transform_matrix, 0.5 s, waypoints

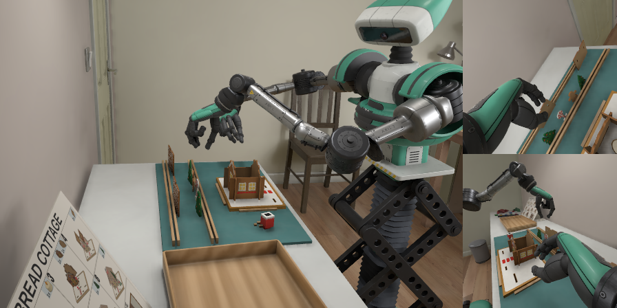R 467 -227 967, -26 65 -72, 71 63 31, 19, tips 15 30 125, 24 64 125, 6 64 125, -10 40 66, -21 39 60. L 623 -21 1015, 7 -1 -100, -88 47 -6, 19, tips 15 -30 125, 24 -64 125, 7 -63 125, -10 -40 66, -21 -39 60. Base. Camera 788 1154 1387, -20 -93 -32, -98 20 5
right matrix: -0.651 0.714 -0.258 0.467 0.431 0.627 0.648 -0.227 0.625 0.310 -0.716 0.967; gripper: 0.019; thumb: 0.015 0.030 0.125; index: 0.024 0.064 0.125; middle: 0.006 0.064 0.125; ring: -0.010 0.040 0.066; little: -0.021 0.039 0.060
left matrix: -0.473 -0.878 0.069 0.623 -0.881 0.474 -0.006 -0.021 -0.028 -0.064 -0.998 1.015; gripper: 0.019; thumb: 0.015 -0.030 0.125; index: 0.024 -0.064 0.125; middle: 0.007 -0.063 0.125; ring: -0.010 -0.040 0.066; little: -0.021 -0.039 0.060
base: 0.000 0.000 0.000

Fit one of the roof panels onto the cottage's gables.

right ring: -0.010 0.040 0.065; little: -0.021 0.039 0.059
left matrix: 0.046 -0.999 0.003 0.702 -0.999 -0.046 0.002 0.016 -0.001 -0.003 -1.000 0.928; thumb: 0.015 -0.029 0.125; middle: 0.007 -0.064 0.125; ring: -0.010 -0.040 0.065
